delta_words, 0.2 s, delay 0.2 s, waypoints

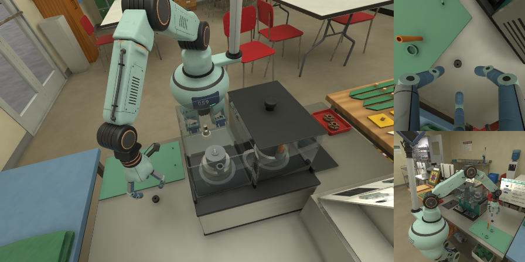R -255 580 338, 0 100 0, 41 0 -91, 66, tips 0 -41 147, 36 21 146, -35 20 147. Base. Camera 1418, -10 70 70, 99 15 0

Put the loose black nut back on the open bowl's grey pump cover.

R left 8 down 72 near 2 tipaway 0 open 1t500500500i500500500m500501500 B500500500
